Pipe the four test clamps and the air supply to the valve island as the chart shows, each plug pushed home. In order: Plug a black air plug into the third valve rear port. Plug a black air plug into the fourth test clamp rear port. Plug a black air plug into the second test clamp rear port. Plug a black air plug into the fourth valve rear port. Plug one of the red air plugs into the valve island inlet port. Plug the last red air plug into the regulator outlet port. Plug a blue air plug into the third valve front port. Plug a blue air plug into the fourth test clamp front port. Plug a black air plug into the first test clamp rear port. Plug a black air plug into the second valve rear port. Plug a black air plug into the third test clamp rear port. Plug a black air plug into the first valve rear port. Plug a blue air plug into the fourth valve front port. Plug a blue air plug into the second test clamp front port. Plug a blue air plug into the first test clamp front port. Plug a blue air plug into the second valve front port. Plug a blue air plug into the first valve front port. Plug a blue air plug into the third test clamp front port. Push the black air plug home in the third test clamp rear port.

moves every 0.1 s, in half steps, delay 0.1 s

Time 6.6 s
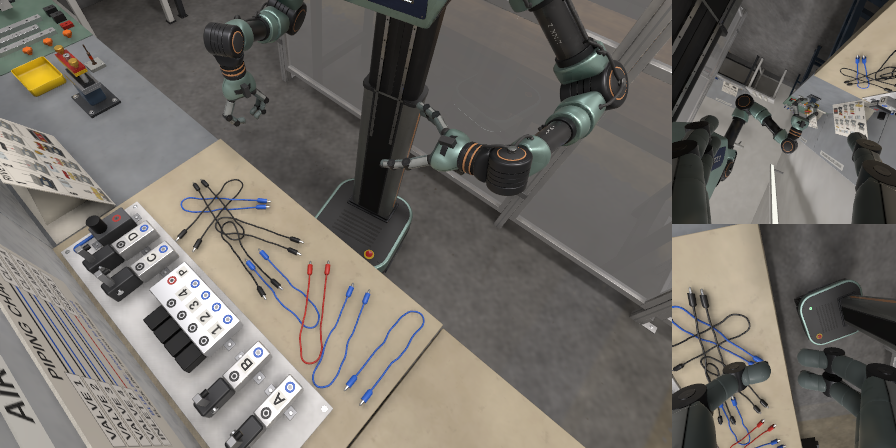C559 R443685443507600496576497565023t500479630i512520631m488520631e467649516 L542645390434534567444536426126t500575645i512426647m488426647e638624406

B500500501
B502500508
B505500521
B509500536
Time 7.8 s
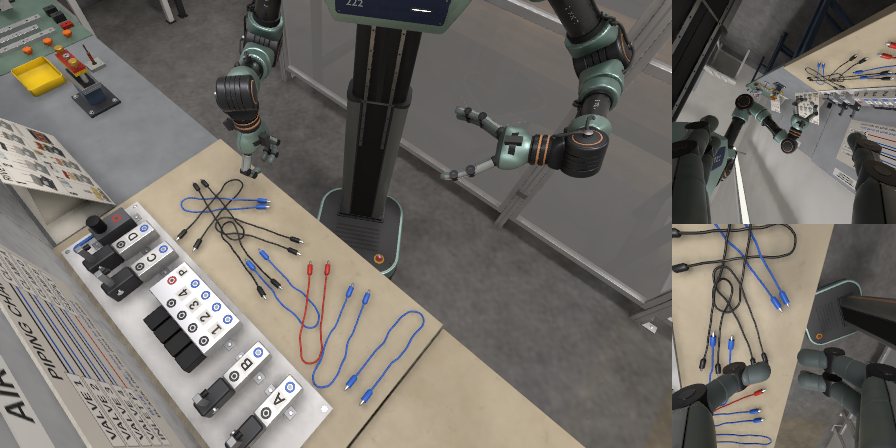C559 R459685397508600499547497588024t500479630i512520631m488520631e454649477 L570645385414534537476536410126t500575645i512426647m488426647e653624434

B510500544
B507500532
L499498504 B504500516
hold
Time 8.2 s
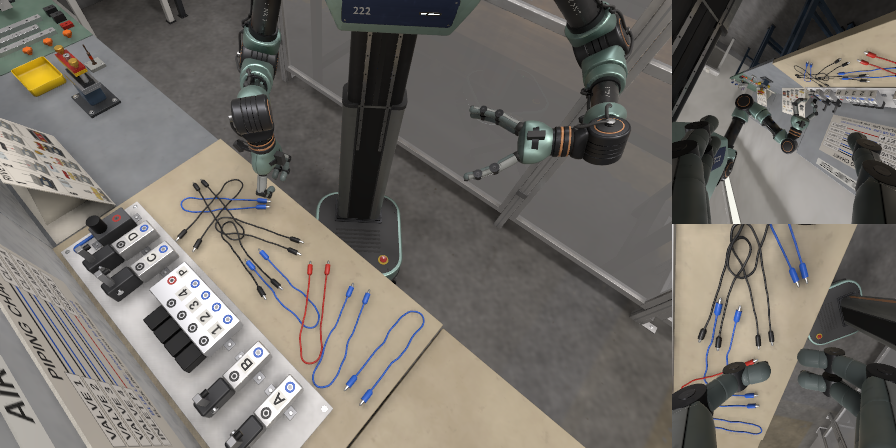C559 R467685385508600500536497593024t500479630i512520631m488520631e453649462 L579645386410534526487536408126t500575645i512426647m488426647e656624446

hold
B500500500
R498504502 L498502502
R498514500e502516498 L498514502e500516500
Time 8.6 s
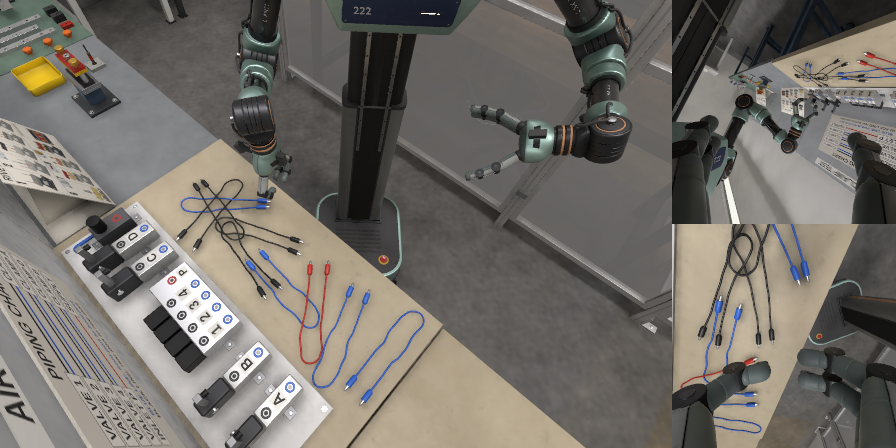C559 R467685385508600500535497593024t500479630i512520631m488520631e453649460 L579645387410535526487536408126t500575645i512426647m488426647e656624447

R500530500e500534498 L500530500e502532500
R500542502e502546500 L498542502e500546500
R500550502e505544503 L498550502e494550501
R498550502e505542503 L498550502e493550504
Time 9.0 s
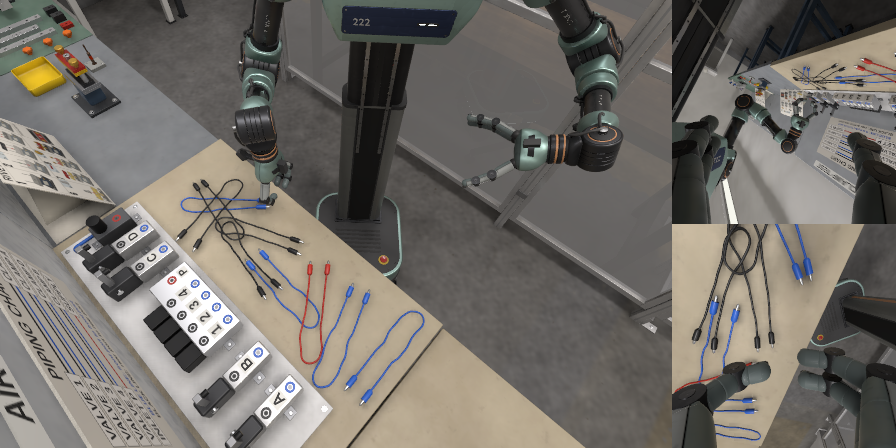C559 R467692385508600500535497593024t500479630i512520631m488520631e453655460 L579652386410534526487536408126t500575645i512426647m488426647e656630447

R499544504e500542502 L499544504e496546501
R498540502e500542500 L499538504e502540500
R498542502e500544500 L500542502e500544500
R498540500e500542500 L500540502e500542500
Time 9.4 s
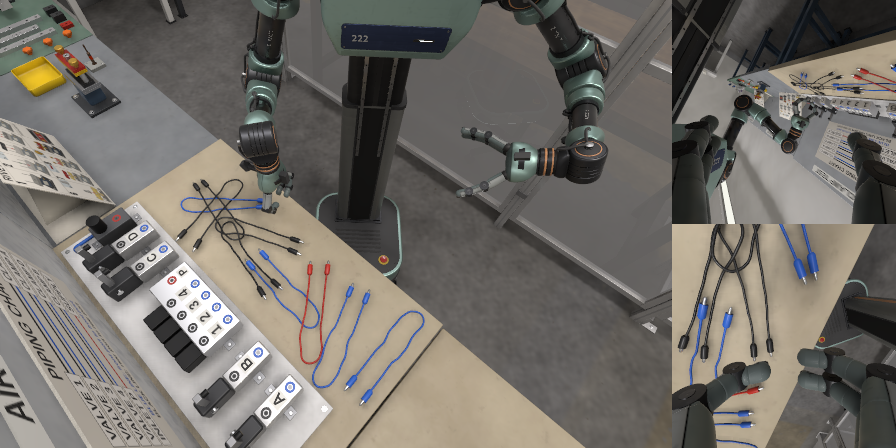C559 R467703385508600500535497593024t500479630i512520631m488520631e454664461 L579663387410534526487536408126t500575645i512426647m488426647e655640447

R500538502e500540500 L498538502e502540500
R500540502e502542500 L498540502e500542500
R498540502e500544500 L498540502e500542500
R498538502e498542498 L498536502e502540500
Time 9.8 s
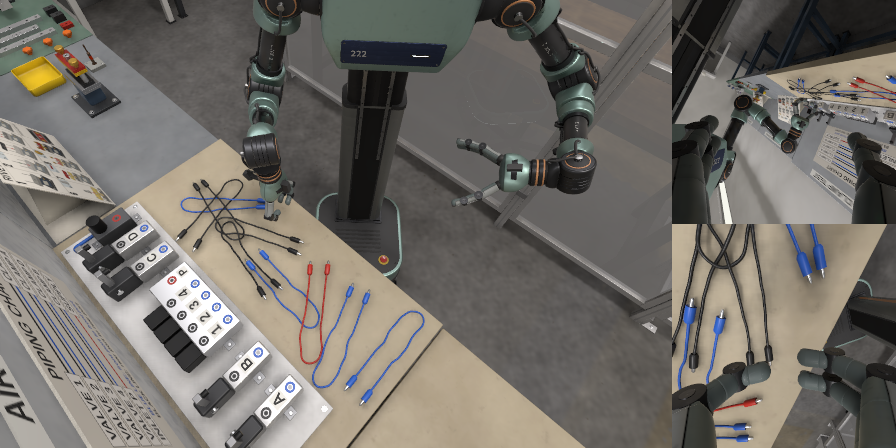C559 R467711385508600500535497593024t500479630i512520631m488520631e454673461 L579671386410534526487536408126t500575645i512426647m488426647e655649447

R498532502e497544496 L498532502e508534498
R500518502e497532496 L500518502e510522498
hold
R498500502
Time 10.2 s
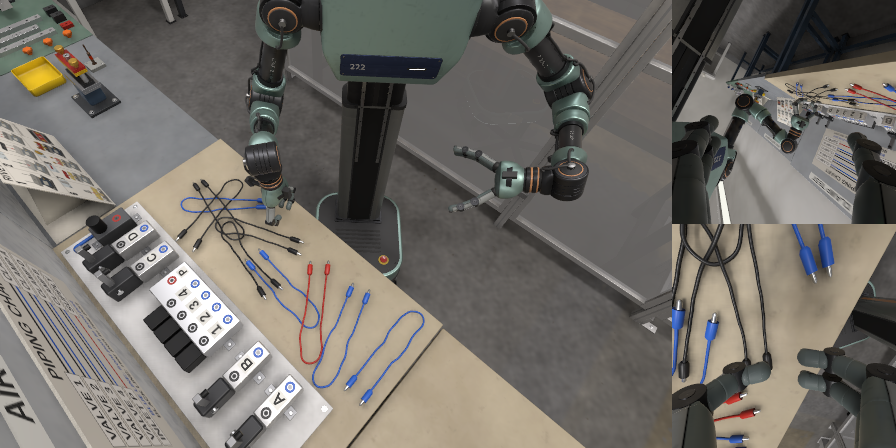C559 R467717385508600500535497593024t500479630i512520631m488520631e453681460 L580677386410534526487536408126t500575645i512426647m488426647e656656447

hold
hold
L498500502
R505500495
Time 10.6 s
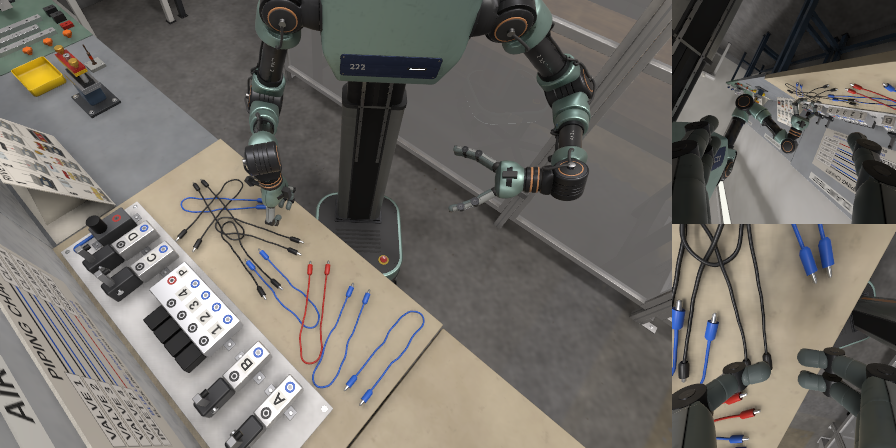C559 R467717385508600500535497593024t500479630i512520631m488520631e453681460 L580677386410534526487536408126t500575645i512426647m488426647e656656447

R515502483498502498500
R525508471495502497500
R535520462496502499500
R539530462498502500500
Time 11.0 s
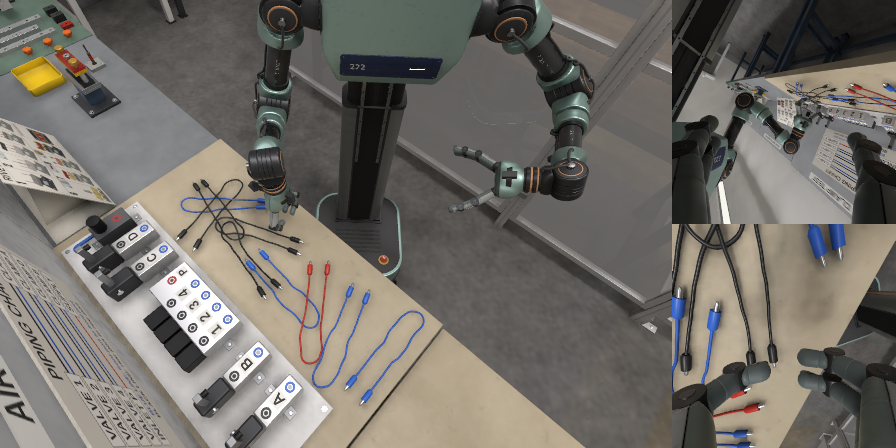C559 R471718380509600498536498593024t500479630i512520631m488520631e459683458 L579677386410535526487536408126t500575645i512426647m488426647e656656447

R536534466503500504500
R528528474
R514514489502500502500
hold
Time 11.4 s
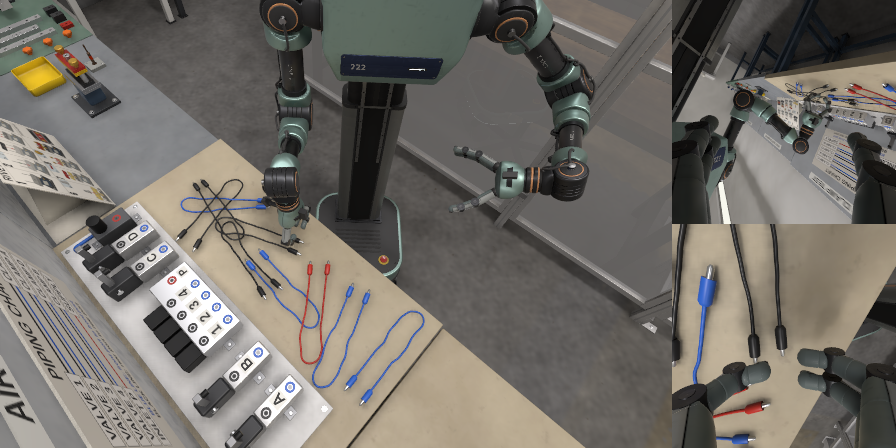C559 R478725373508600500537497593024t500479630i512520631m488520631e475685451 L580677386410534526487536408126t500575645i512426647m488426647e656656447

hold
hold
hold
R491510506500496500500
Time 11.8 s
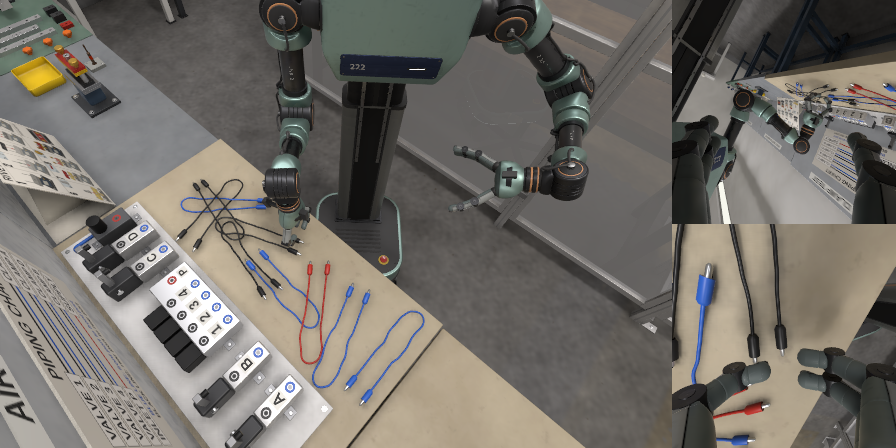C559 R478725374508600500537497593024t500479630i512520631m488520631e476685451 L579677387410535526487536408126t500575645i512426647m488426647e656656447

R482524510500494502500
R480530510498494500500
R485532507498494500500
R491534506
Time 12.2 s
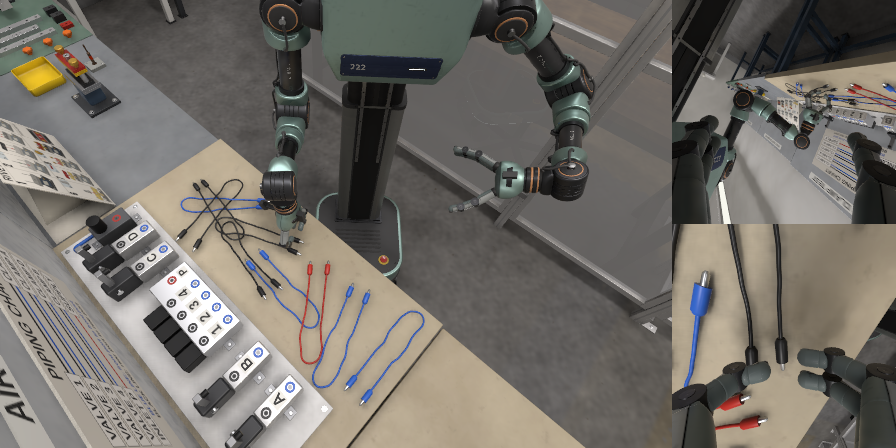C559 R475730375507600500533498594024t500479630i512520631m488520631e473685453 L580677386410534526487536408126t500575645i512426647m488426647e656656447

R497530505
R502518510
R505508515
R506502519
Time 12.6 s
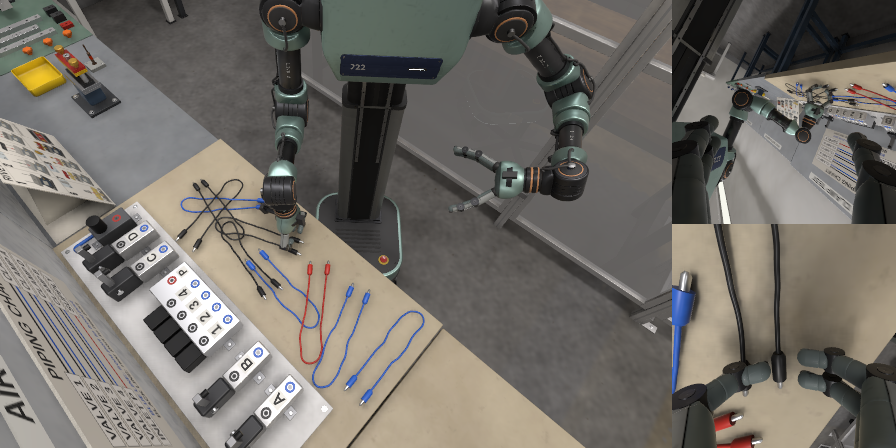C559 R475735376507600500532498595024t500479630i512520631m488520631e472685455 L580677386410534526487536408126t500575645i512426647m488426647e656656447

R506502521
R506502521
R505502517
R501502506
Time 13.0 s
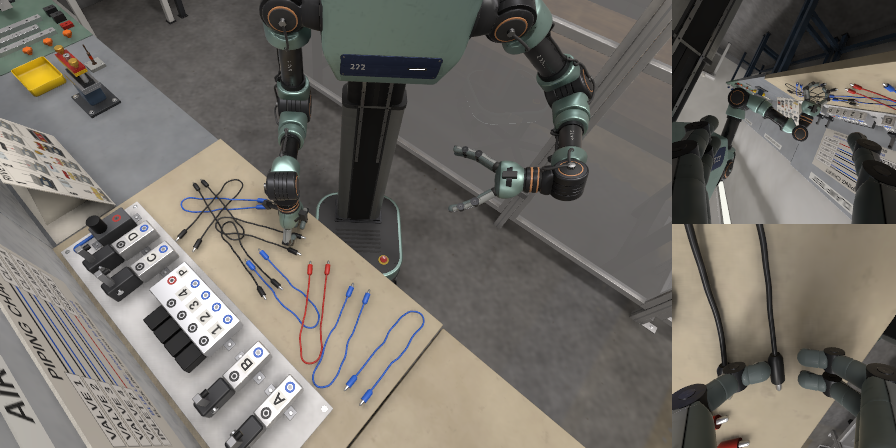C559 R476736380507600500532498595024t500479630i512520631m488520631e474685459 L580677387410534526487536408126t500575645i512426647m488426647e656656447

R497500494
hold
R496498499
hold
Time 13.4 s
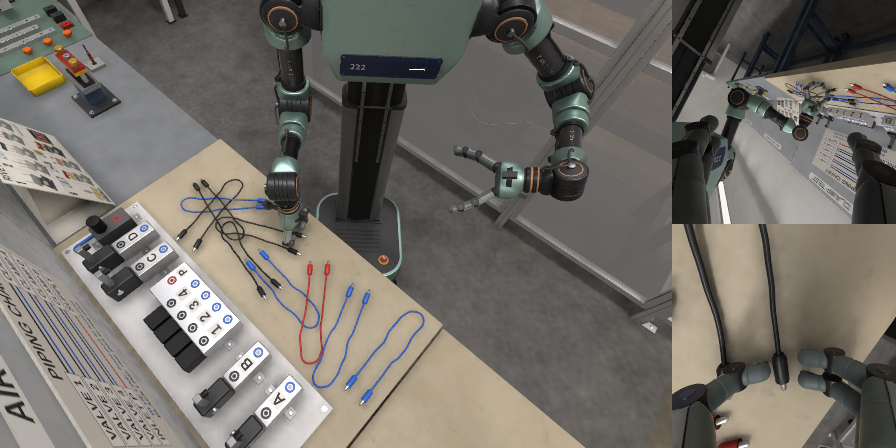C559 R476736379507600500532498595024t500479630i512520631m488520631e474685459 L580677386410534526487536408126t500575645i512426647m488426647e656656447

hold
R500498502500492498500
R498496500500486498500
hold
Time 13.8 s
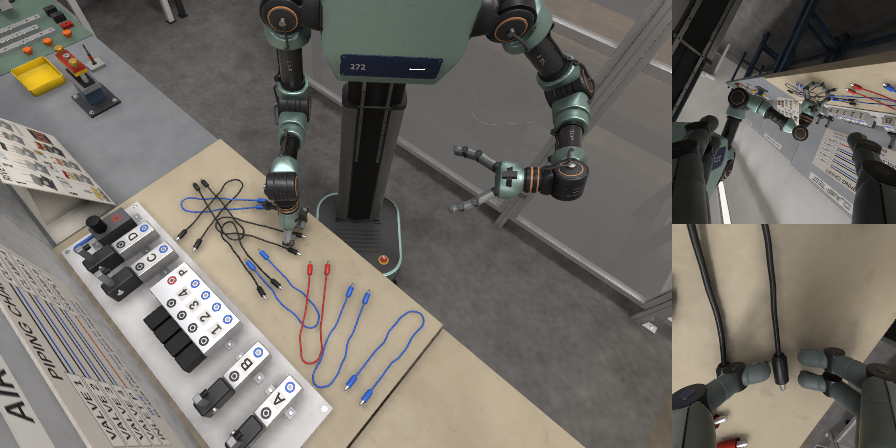C559 R476736380507600500529498596024t500479630i512520631m488520631e474685459 L580677387410534526487536408126t500575645i512426647m488426647e656656447

R498498500500496500500
hold
hold
hold
R500502502
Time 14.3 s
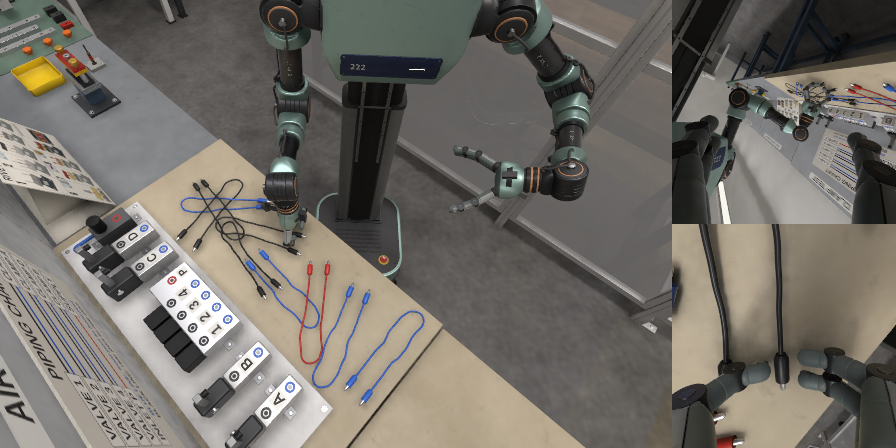C559 R476736379507600501526497597024t500479630i512520631m488520631e473685458 L580677386410534526487536408126t500575645i512426647m488426647e656656447

R500504502
R498506502
R498506502
R498506502
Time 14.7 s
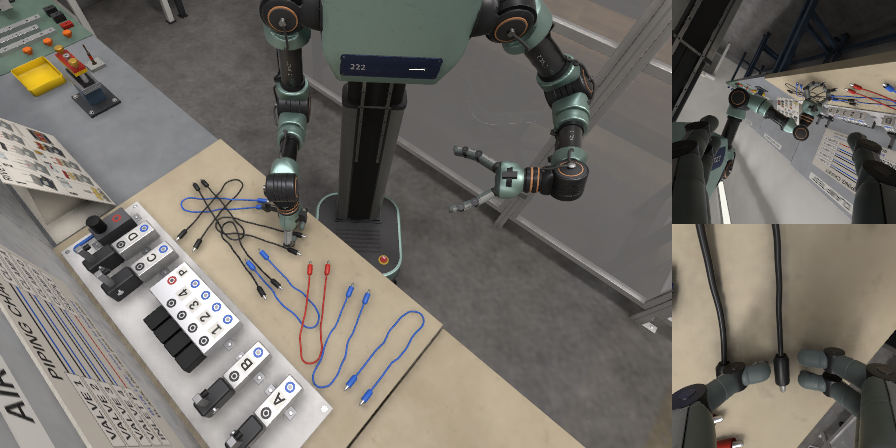C559 R476737379507600501526497597024t500479630i512520631m488520631e474685458 L580677386410534526487536408126t500575645i512426647m488426647e656656447

R498506502
R498506502
R498506502
R498498502
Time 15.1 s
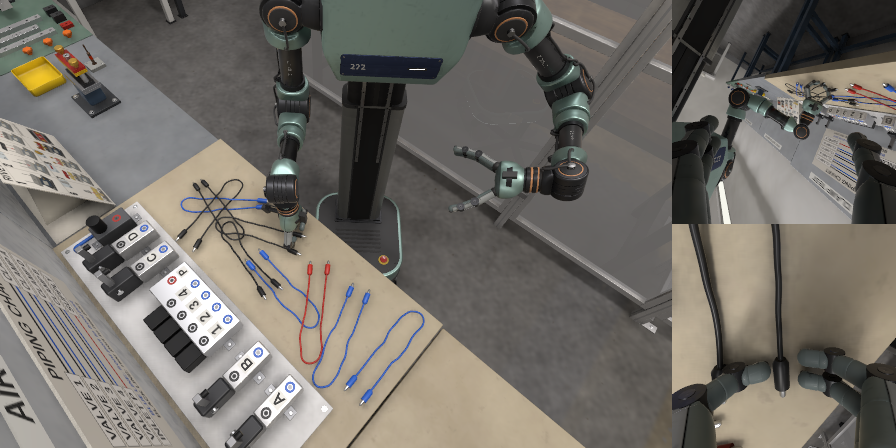C559 R476738379507600501526497597024t500479630i512520631m488520631e474685458 L580677386410534526487536408126t500575645i512426647m488426647e656656447

Rt500499500
hold
hold
hold
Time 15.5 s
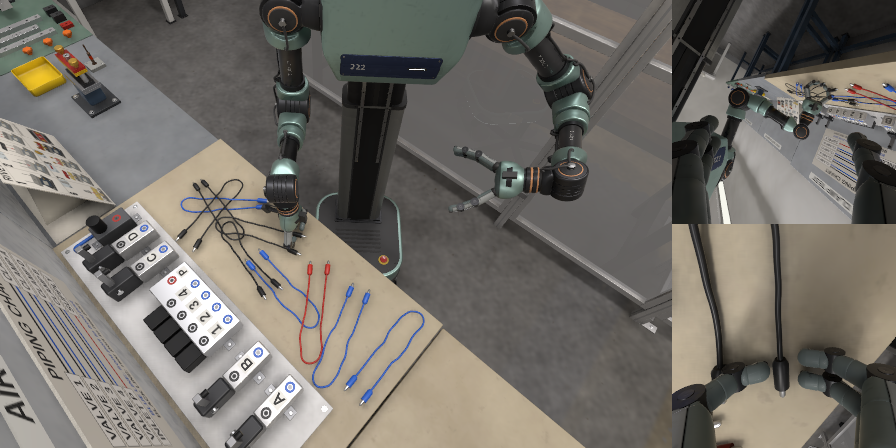C559 R476738379507600501526497597024t500479630i512520631m488520631e474685458 L580677386410534526487536408126t500575645i512426647m488426647e656656447

hold
R500502500
R500504498t500505500i500495500m500495500
hold
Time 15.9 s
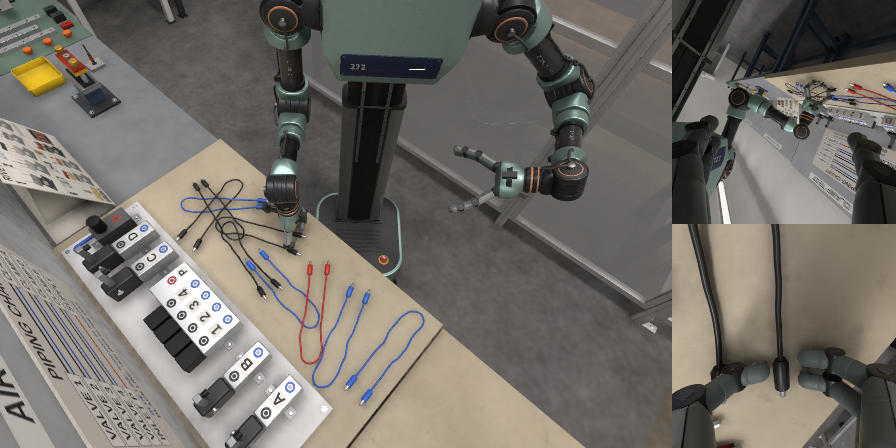C559 R476738379507600501526497597024t500479629i512520630m488520631e474685458 L580677386410534526487536408126t500575645i512426647m488426647e656656447

R498504500i500495500m500494499
R498504502t500503500i500495500m500494499
Ri500496501m500495500
Rt500503500i500496500m500495500
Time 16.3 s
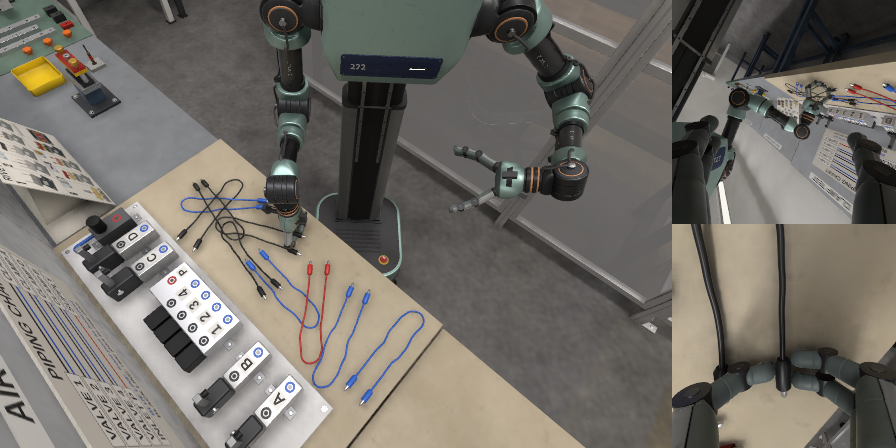C559 R476738379507600500526498597012t500484629i512514630m488513630e474685458 L580677386410534526487536408126t500575645i512426647m488426647e656656447

Rt500498501i500496501m500501500
Rt500502499i500498500m500497499
Rt500509495i500494497m500492495
Rt500516490i500489493m500486492
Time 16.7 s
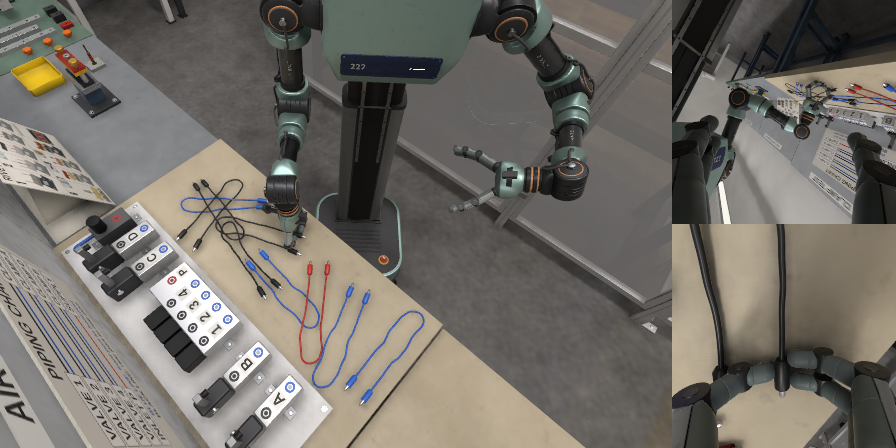C559 R476738379507600500526498597010t500484629i512511630m488512631e474685458 L580677387410534526487536408126t500575645i512426647m488426647e656656447

Rt500517488i500487492m500485491
Rt500517489i500486492m500485491
Ri500486493
hold
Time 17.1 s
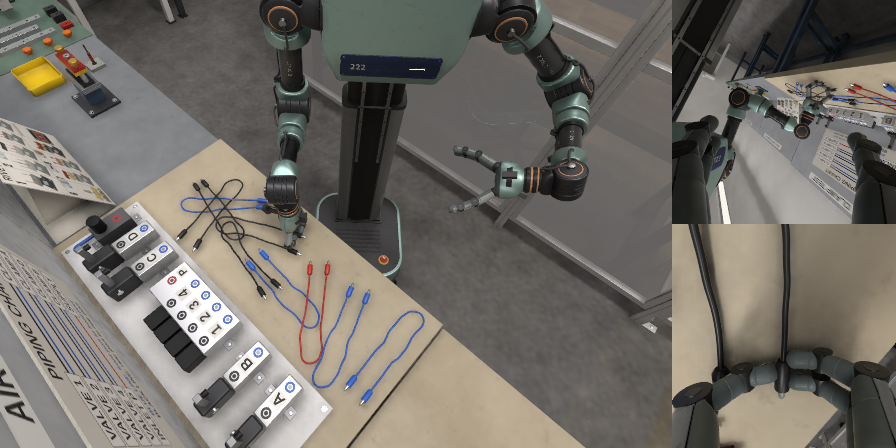C559 R476739379507600501526497597006t500486628i512510628m488510630e474685458 L580677386410534526487536408126t500575645i512426647m488426647e656656447

hold
R493480495500504498500
R486460489497508496500
R468442474493516493500t500516490i500487493m500485492
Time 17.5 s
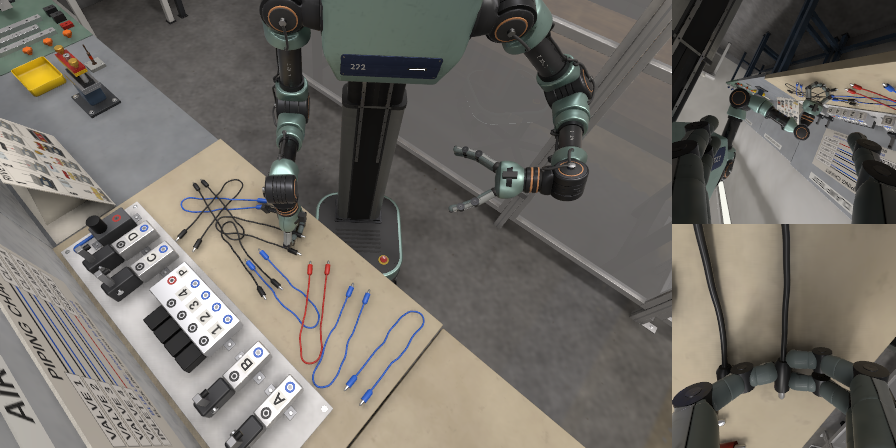C559 R475736378508600500528498596006t500486628i512510629m488510630e473685458 L580677386410534526487536408126t500575645i512426647m488426647e656656447

R453436466494524489500t500513493i500490495m500488494
R437426468499530486500i500489495
R428422475505532485500
R418420488514534487500t500514492m500487494
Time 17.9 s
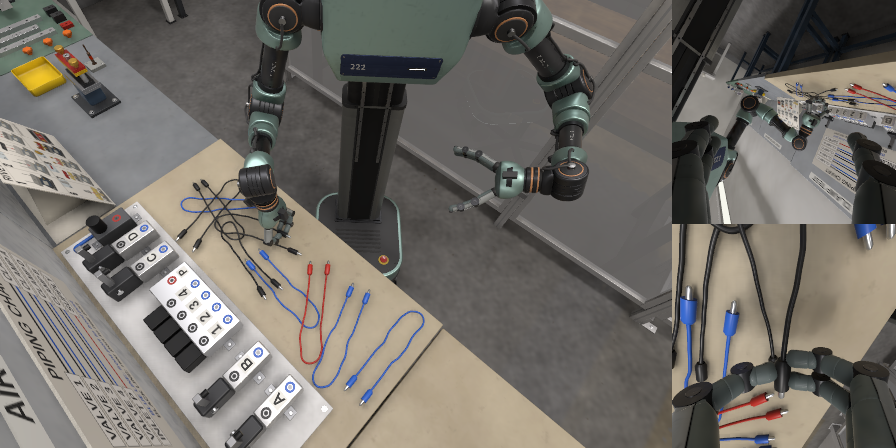C559 R465722371515599496544497590007t500486629i512510630m488510630e454682452 L580677386410534526487536408126t500575645i512426647m488426647e656656447

R414426500522536489500t500516490i500487493m500486492
R411426505529540492500t500518489i500486492m500484491
R412428507531542494500t500518488i500485492
R414428509529544494500t500517489i500486492m500485491
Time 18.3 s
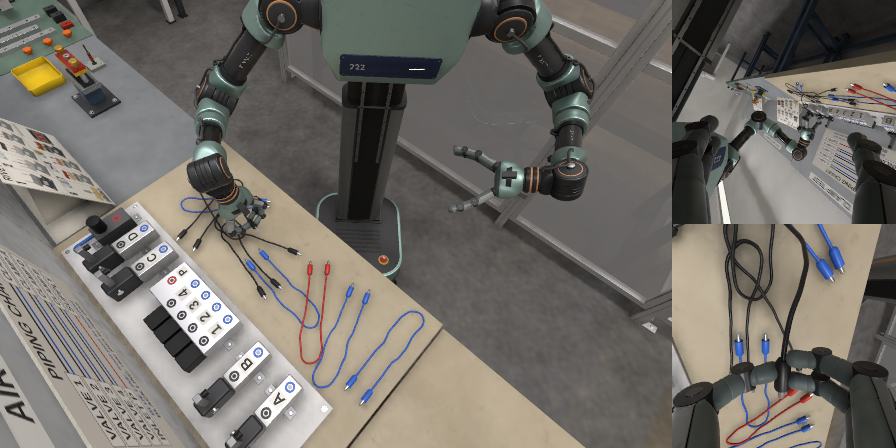C559 R447707371522597507566480572006t500486629i512510630m488510630e424667445 L579677386410534526487536408126t500575645i512426647m488426647e656656447

R414424507529548494500t500514492i500489494m500487493
R421422503527548493500t500513492
R424414499525552491500m500488494
R434408495524556489500
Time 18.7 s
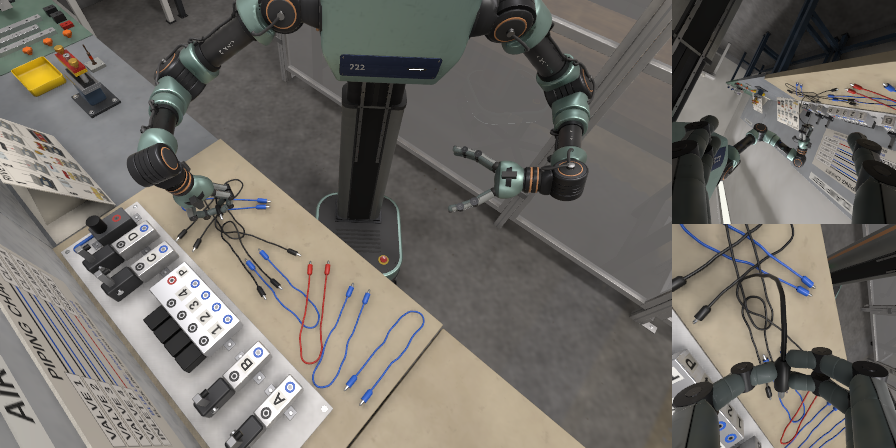C559 R430691372531594518585465540007t500486629i512510630m488510630e408648440 L579677386410534526487536408126t500575645i512426647m488426647e656656447

R445406490522558486500
R456402484517560482500t500515490i500488493m500486492
R467398478514560479500t500517489i500486492m500485491
R486400472513558473500t500519487i500485491m500483490
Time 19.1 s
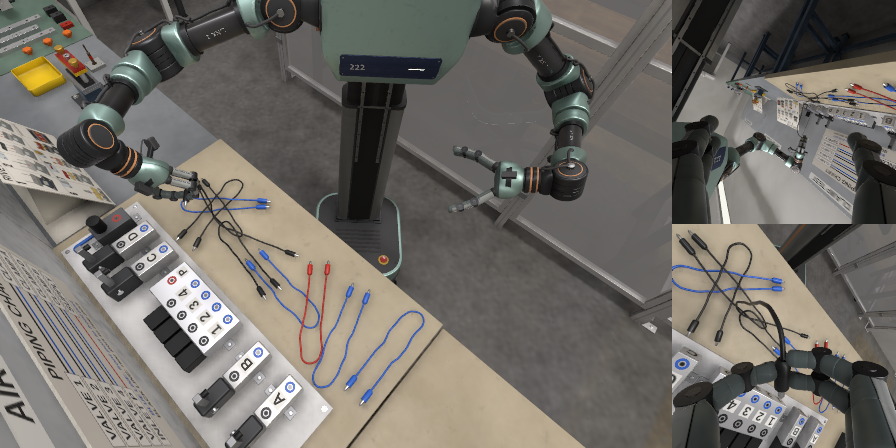C559 R419670368548587514588452496007t500486629i512510630m488510630e400632439 L579677386410535526487536408126t500575645i512426647m488426647e656656447

R502400467512556467500
R519404464513550463500t500517489i500486492m500485491
R534408465513542461500t500518487i500485491m500483490
R548410466515536460500
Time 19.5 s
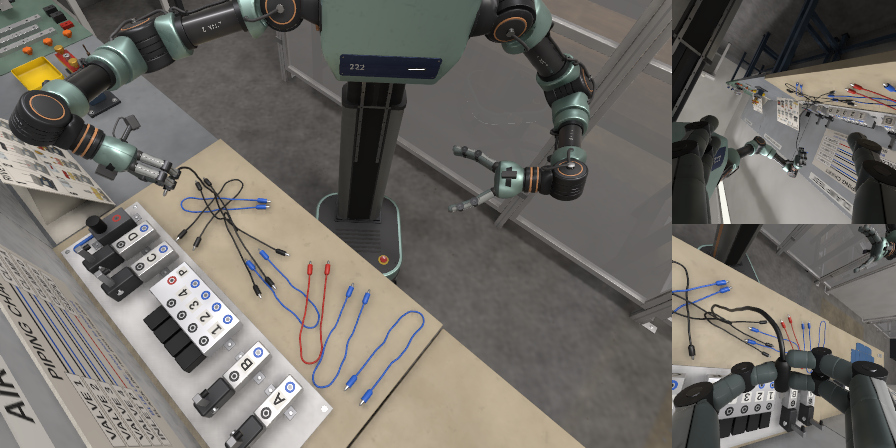C559 R421650360570572499566436460006t500486629i512510630m488510630e398625437 L579677387410535526487536408126t500575645i512426647m488426647e656656447

R559412468514530458500
R568416474514520458500
R572420482515514460500
R575422489517508462500
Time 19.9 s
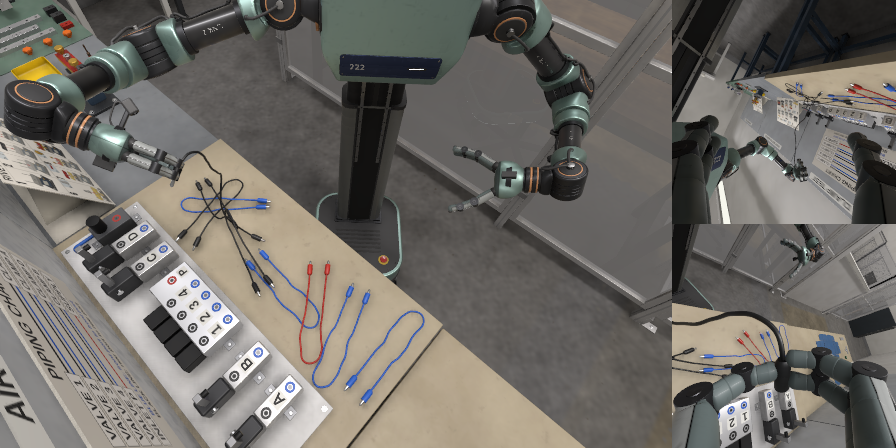C559 R434631354586550491536427442006t500486629i512510630m488510630e399627434 L579677386410535526487536408126t500575645i512426647m488426647e656656447

R575428498518502466500
R568436503517498470500
R554448506514498477500t500517488i500486492m500485491
R532470506508498486500t500514491i500489494m500487493
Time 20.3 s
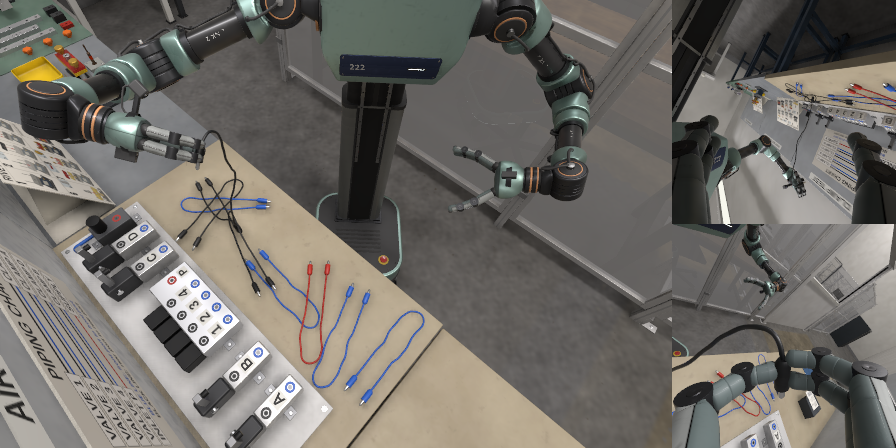C559 R448617353595530495519428433006t500486629i512510630m488510630e402632428 L579677386410535526487536408126t500575645i512426647m488426647e656656447

R511488506t500514492m500488494
hold
hold
hold
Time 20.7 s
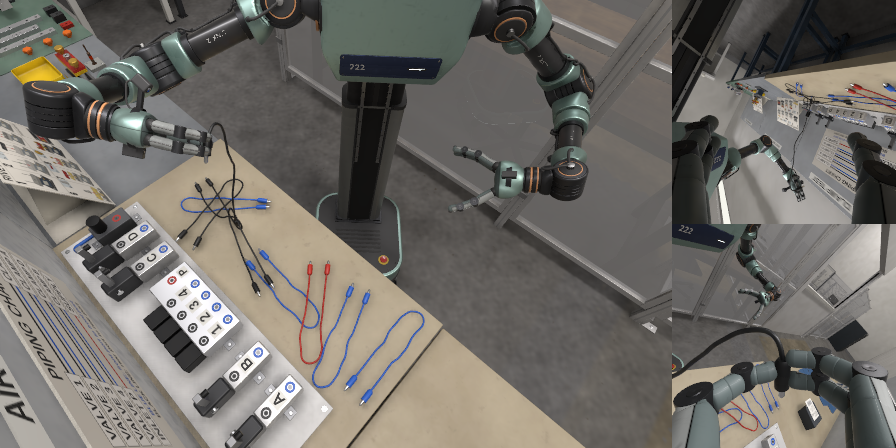C559 R451614353596526496516429431007t500486629i512510630m488510631e403633427 L579677386410535526487536408126t500575645i512426647m488426647e656656447

Rt500515491i500488494m500487493
Ri500489494
hold
Rt500514491
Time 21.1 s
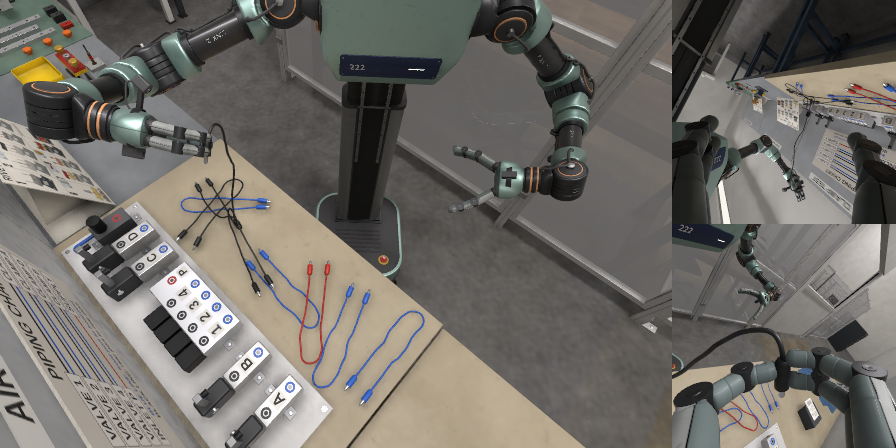C559 R451614353596526496516429431007t500486629i512510630m488510631e403633427 L579677386410535526487536408126t500575645i512426647m488426647e656656447

hold
hold
hold
hold
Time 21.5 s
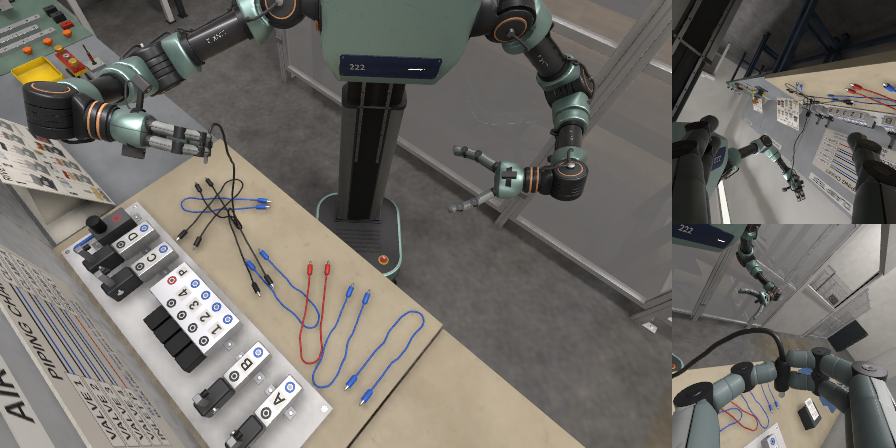C559 R451614353596526496516429431007t500486629i512510630m488510631e403633427 L579677386410535526487536408126t500575645i512426647m488426647e656656447

hold
hold
hold
hold
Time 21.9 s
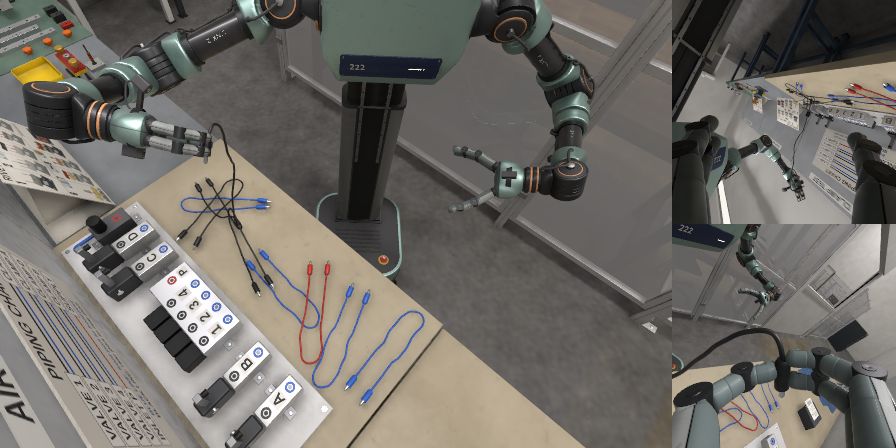C559 R451614353596526496516429431007t500486629i512510630m488510631e403633427 L579677386410535526487536408126t500575645i512426647m488426647e656656447

hold
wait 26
R502502502
R502524502
R501548504
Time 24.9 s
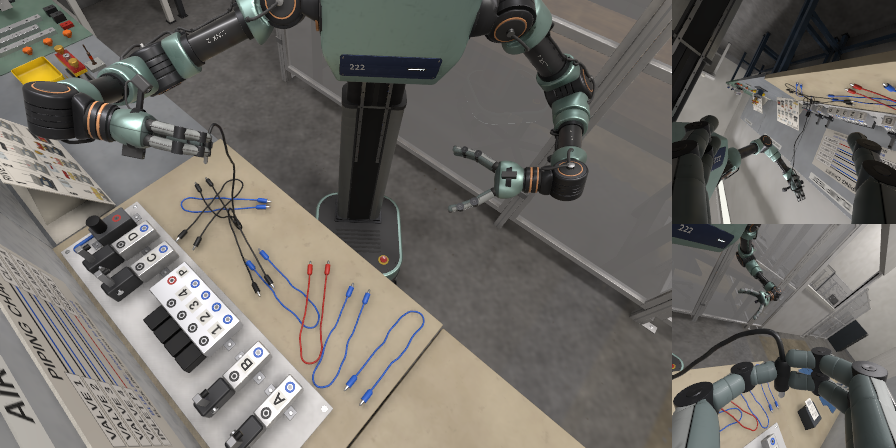C559 R451614353596526496516429431007t500486629i512510630m488510631e403633427 L579677386410535526487536408126t500575645i512426647m488426647e656656447

R501568504
R501580504
R500586500500502500500
R499590496502506502500
